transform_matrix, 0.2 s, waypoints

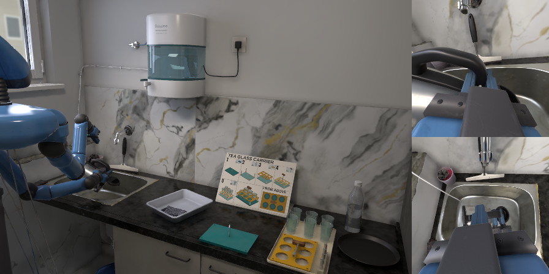R 665 8 288, 66 7 -74, 11 -99 0, 0. L 688 -50 87, 99 11 0, 10 -93 -36, 23. Base. Camera -991 -1300 810, 92 32 -23, 33 -94 2
right matrix: 0.740 0.113 0.663 0.665 0.087 -0.994 0.072 0.008 0.667 0.005 -0.745 0.288; gripper: 0.000
left matrix: 0.035 0.101 0.994 0.688 -0.356 -0.928 0.107 -0.050 0.934 -0.358 0.004 0.087; gripper: 0.023
base: 0.000 0.000 0.000

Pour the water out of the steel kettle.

right matrix: 0.739 0.113 0.664 0.664 0.087 -0.994 0.072 0.008 0.668 0.005 -0.744 0.289
left matrix: 0.038 0.100 0.994 0.689 -0.435 -0.894 0.107 -0.060 0.900 -0.436 0.009 0.087; gripper: 0.000
